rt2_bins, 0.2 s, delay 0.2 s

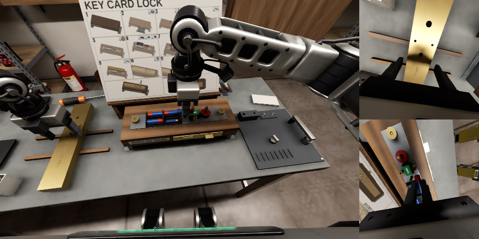R 388 -25 156, -1 0 -100, -100 0 1, 13. L 369 380 57, 0 0 -100, 10 -99 0, 80. Base. Head -1 53. Camera 114 -2 467, 60 -1 -80, -2 -100 0

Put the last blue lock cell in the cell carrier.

0 128 132 119 127 128 130 255 128 128 128 128 128 128 69 128 128 128 128 128
